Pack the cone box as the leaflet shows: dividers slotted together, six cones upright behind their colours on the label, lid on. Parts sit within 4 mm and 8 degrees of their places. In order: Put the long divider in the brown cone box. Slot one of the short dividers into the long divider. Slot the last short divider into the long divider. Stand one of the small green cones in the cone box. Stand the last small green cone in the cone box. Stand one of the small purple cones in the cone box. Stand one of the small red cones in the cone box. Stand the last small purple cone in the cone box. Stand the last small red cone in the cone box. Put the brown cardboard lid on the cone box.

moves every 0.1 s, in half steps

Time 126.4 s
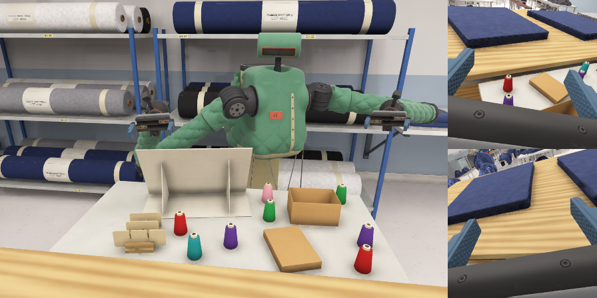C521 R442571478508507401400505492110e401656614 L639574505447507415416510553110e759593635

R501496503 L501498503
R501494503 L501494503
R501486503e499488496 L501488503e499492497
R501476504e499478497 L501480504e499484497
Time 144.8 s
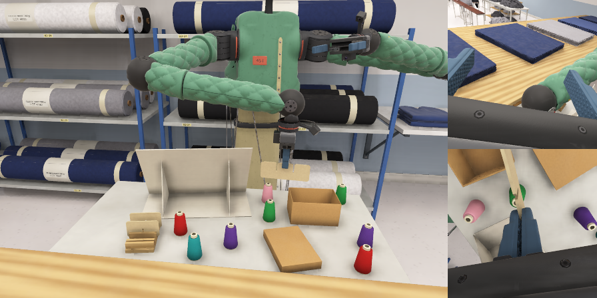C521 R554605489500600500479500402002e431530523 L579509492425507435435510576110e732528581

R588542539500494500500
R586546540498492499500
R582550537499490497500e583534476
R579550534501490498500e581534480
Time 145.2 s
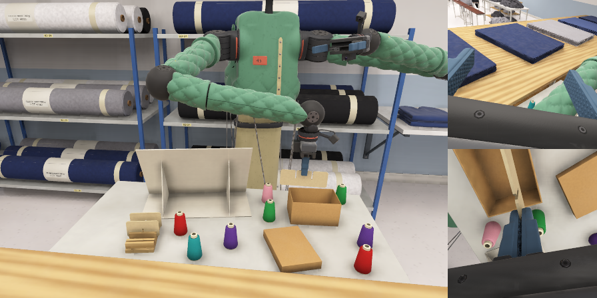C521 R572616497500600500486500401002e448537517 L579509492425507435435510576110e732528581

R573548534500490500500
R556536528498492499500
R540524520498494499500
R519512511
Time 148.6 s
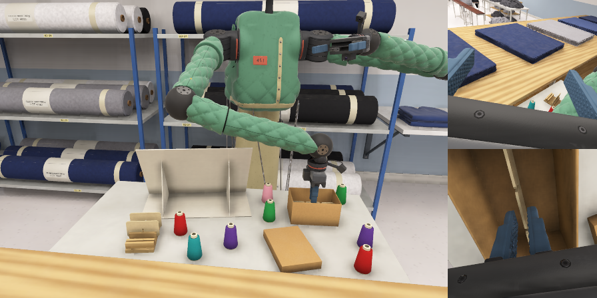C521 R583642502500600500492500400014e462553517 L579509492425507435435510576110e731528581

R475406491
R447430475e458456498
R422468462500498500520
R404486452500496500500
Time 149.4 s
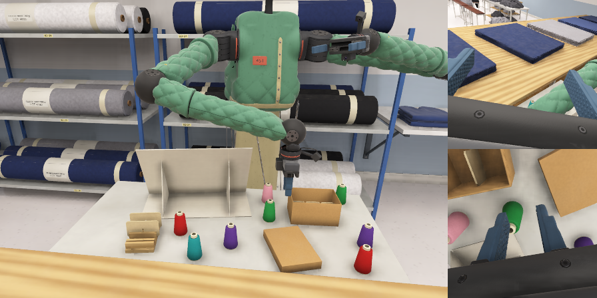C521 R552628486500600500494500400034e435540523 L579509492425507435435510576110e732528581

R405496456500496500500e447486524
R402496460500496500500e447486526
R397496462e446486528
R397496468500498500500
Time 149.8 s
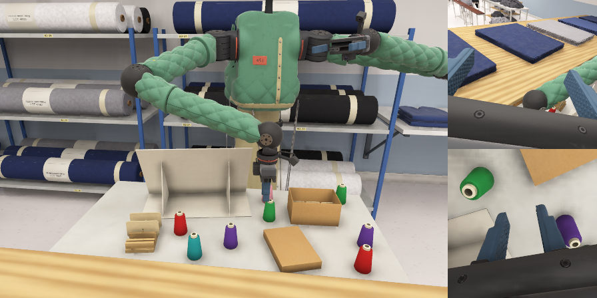C521 R532627477500600500497500400034e422536529 L579509492425507435435510576110e732528582

R394494470500498500500
R396496477500496500500
R393496480
R395496485
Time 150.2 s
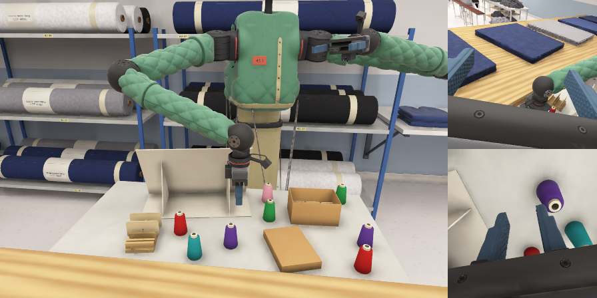C521 R509627471500600500499500400034e408534538 L579509492425507435435510576110e732528582

R394498489499498502500
R393498492500496500500e455486537
R393496497500496500500e457486538
R390494500
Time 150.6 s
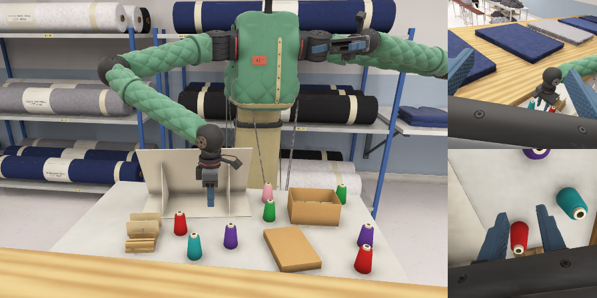C521 R486627468500600500501500400034e396531549 L579509492425507435435510576110e732528582

R393496503500498500500
R391496502
R393498503500498500500
R396496502500496500500
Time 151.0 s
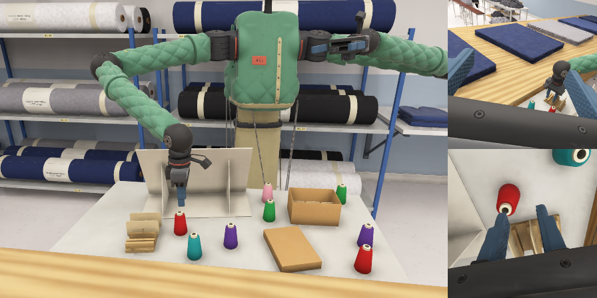C521 R463627469500600500502500400034e385529560 L579509492425507435435510576110e732528582

R406496501e478492528
R425496502499498502500
R446496502
R473496503
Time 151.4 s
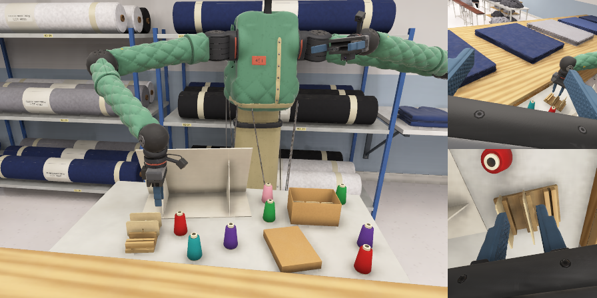C521 R447626469500600500504500400034e380527568 L578509492425507435435510576110e732528582

hold
hold
hold
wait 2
R504496501
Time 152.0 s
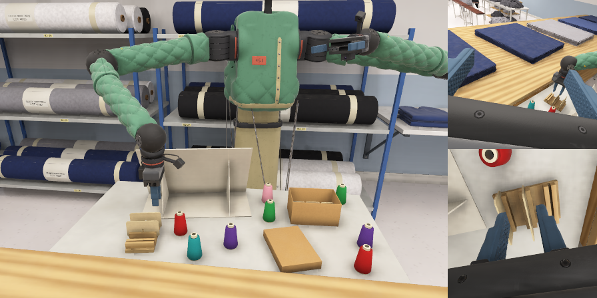C521 R445626469500600500504500400034e379527568 L578509492425507435435510576110e732528582

hold
hold
hold
R484520503
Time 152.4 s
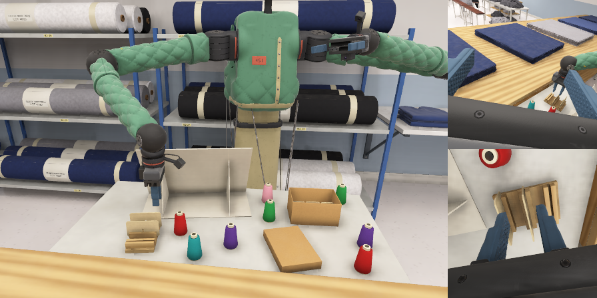C521 R446626468500600500504500400034e379527568 L578509492425507435435510576110e732528582

R470542502
R460556501
R462552500
R472552503
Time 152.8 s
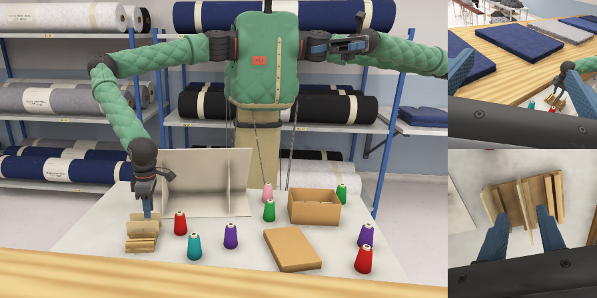C521 R437639468500600501504501400034e379531569 L578509492425507435435510576110e732528582

R483548500
R496542501e518518479
R499532502
R504514501
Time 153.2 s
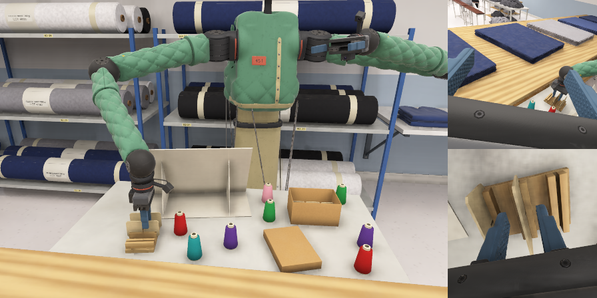C521 R436648468500600500504500400034e381534568 L578509492425507435435510576110e732528582

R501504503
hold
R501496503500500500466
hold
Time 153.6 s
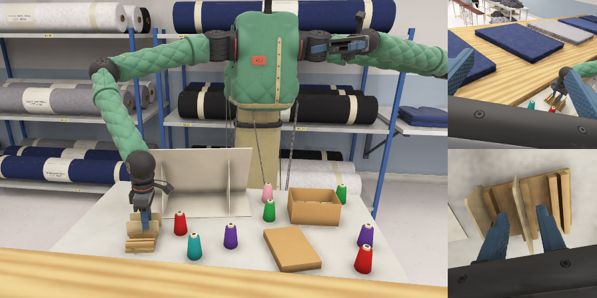C521 R436648468500600500504500400025e381535568 L578509492425507435435510576110e732528582

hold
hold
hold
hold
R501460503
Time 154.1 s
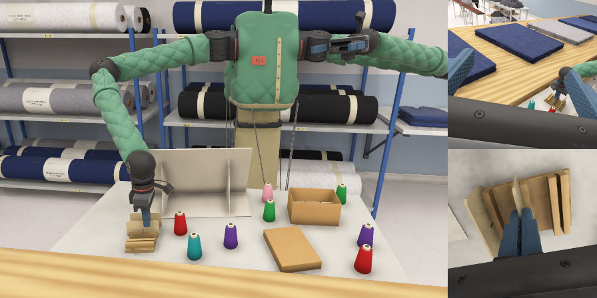C521 R436648468500600500504500400002e381535567 L578509492425507435435510576110e732528582

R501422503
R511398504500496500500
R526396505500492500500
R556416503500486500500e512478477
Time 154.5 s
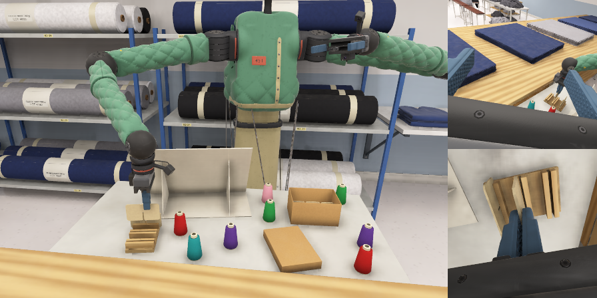C521 R439629468500600500507500400003e378528571 L578509492425507435435510576110e732528582

R584444502500480500500e528486455
R603472502502474501500e539498444
R611490503500472500500e544506439
R614500506500472500500
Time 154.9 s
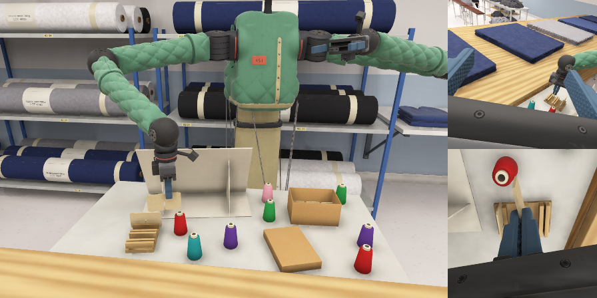C521 R459622468500600500525500403002e383526563 L578509492425507435435510576110e732528582

R614498506500472500500
R612498507501472498500
R612498507501472498500
R613500510500470500500e565510434
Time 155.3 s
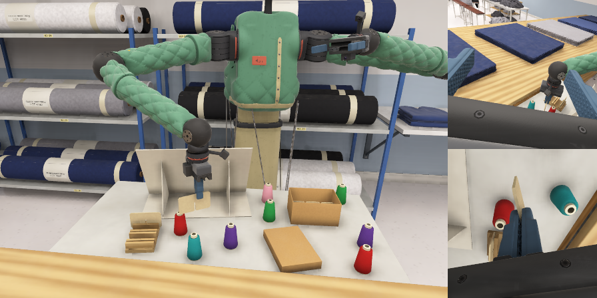C521 R483622469500600500544500410002e393528551 L579509492425507435435510576110e732528582

R611500511498470499500
R607498514498472499500
R610498519500472500500
R608498525500472500500
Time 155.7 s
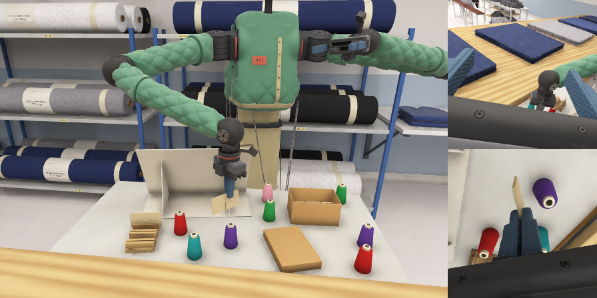C521 R507623472500600500563500422002e406530539 L579509492425507435435510576110e732528582

R607500529500472500500e573514447
R606500530501470498500e575508448
R603498532501470498500
R601500537500472500500
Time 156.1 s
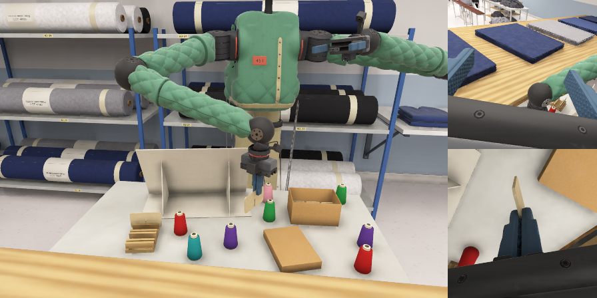C521 R530623478500600500578500438002e420531529 L579509492425507435435510576110e732528582

R600500541500472500500
R603500546498472499500
R600500547498472499500
R597500549501472498500
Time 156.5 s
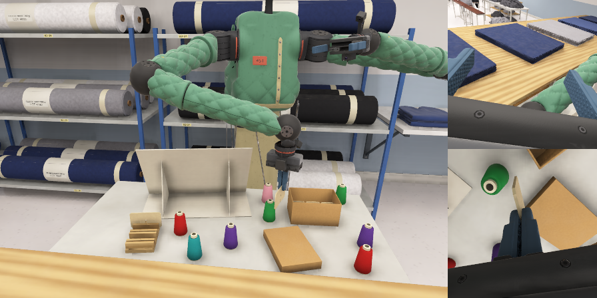C521 R552624487500600500590500455002e436534521 L579509492425507435435510576110e732528581

R597498549501472498500
R597498551500472500500e591508468
R597498551500472500500
R596498548500472500500
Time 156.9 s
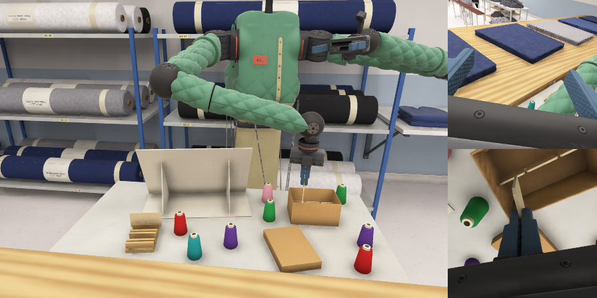C521 R574624497500600500597500475002e453535515 L579509492425507435435510576110e731528581

R588500545500474500500
R572498538499480497500
R546498527499486497500
R522496516
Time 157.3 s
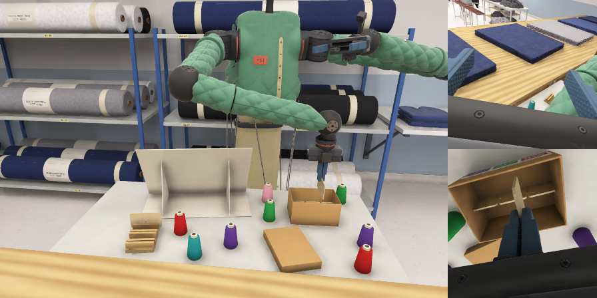C521 R590625505500600500600500491002e467537512 L579509492425507435435510576110e731528581

R506496506500498500500
hold
hold
hold
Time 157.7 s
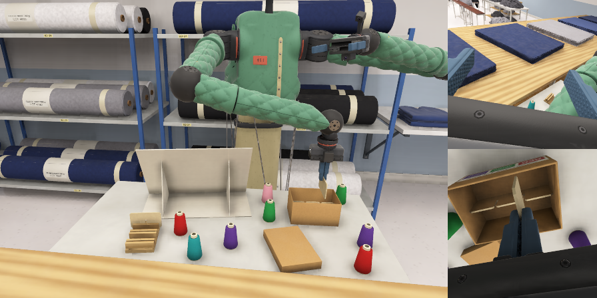C521 R591625505500600500600500492002e468537512 L579509492425507435435510576110e731528581

hold
R497498503
R495498502
hold
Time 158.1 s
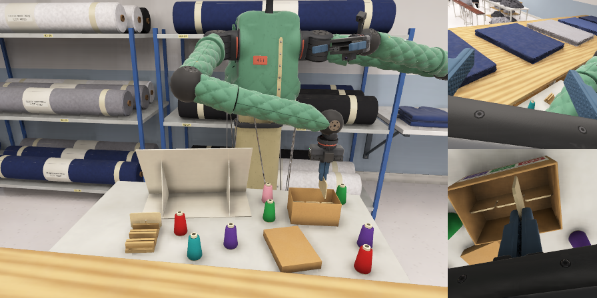C521 R591625506500600500600500492002e468537512 L579509492425507435435510576110e731528581

hold
hold
hold
R500508500
R500518500
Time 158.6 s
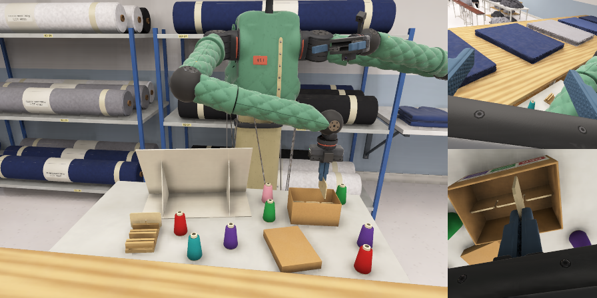C521 R591625505500600500600500491002e468537512 L579509492425507435435510576110e731528581

R499526502
R499530504
R497532503
R497530501
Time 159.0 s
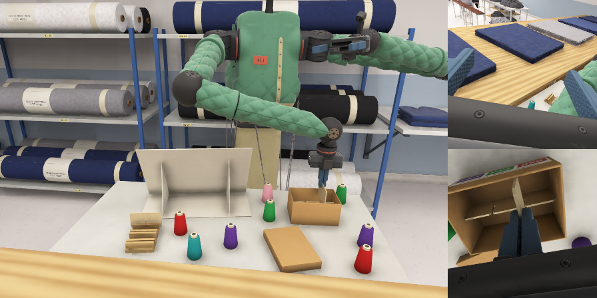C521 R591632505500600500600500492002e469541512 L579509492425507435435510576110e731528581

R497526501
R497526501
R497530501
R499532502
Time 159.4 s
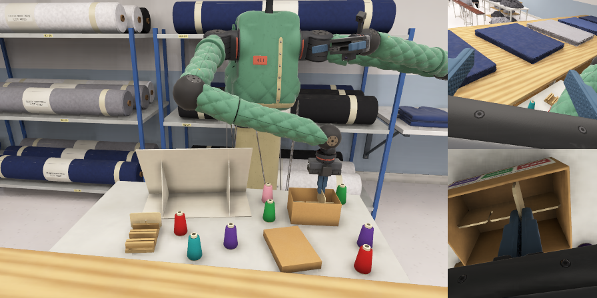C521 R591639505500600500600500492002e470545513 L579509492425507435435510576110e731528581

R497528501
R497526503
R499526504
R499528504
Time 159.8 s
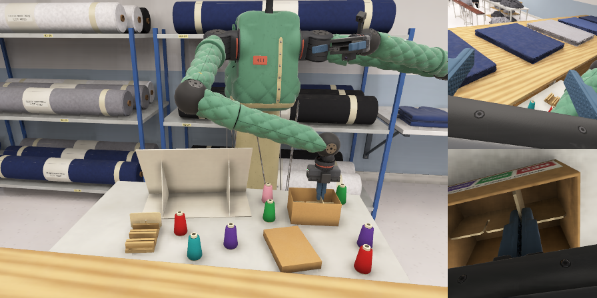C521 R591646505500600500600500491002e471549514 L579509492425507435435510576110e731528581

R499522502
R497514501500500500514
R497504501500500500512
hold
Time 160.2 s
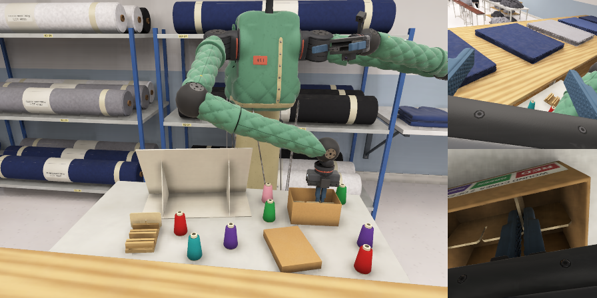C521 R591650505500600500600500491015e472551514 L579509492425507435435510576110e731528581

hold
R499498504
hold
hold
hold
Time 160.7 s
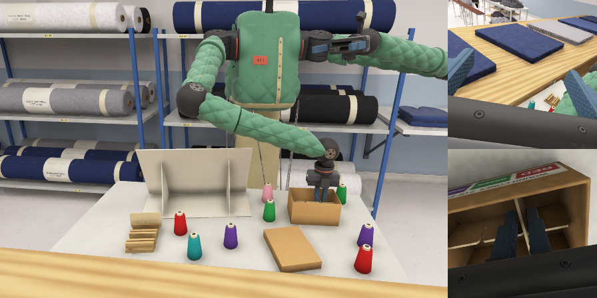C521 R591650505500600500600500491014e472551515 L579509492425507435435510576110e731528581

R499460502
R497422501
R487400495500502500500
R471404492500508500520
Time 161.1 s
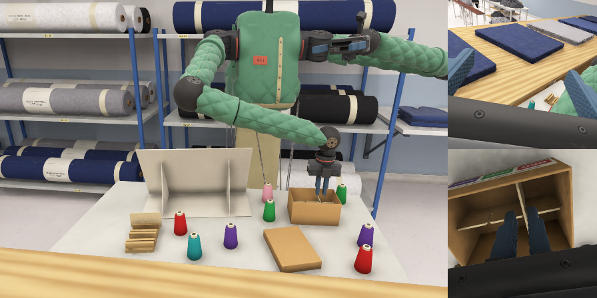C521 R590637505500600500600500491014e469544513 L579509492425507435435510576110e731528581

R440434477500518500500
R413468465500526500500
R397490460500528500500
R394496457500530500500e421490521
